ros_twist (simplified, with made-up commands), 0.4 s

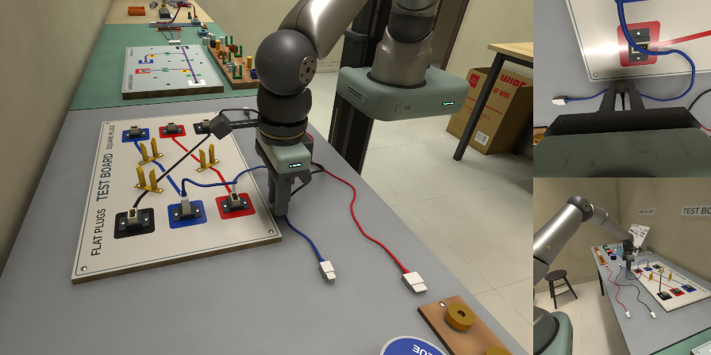R 431 -492 831, 0 2 -100, -100 0 0, 22. Camera 823 -648 1172, -78 27 -57, 30 95 4

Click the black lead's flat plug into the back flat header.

twist: {linear: {x: -0.002, y: 0.004, z: 0.000}, angular: {x: -0.91, y: 0.00, z: 0.00}}
gripper: {position: 0.019}
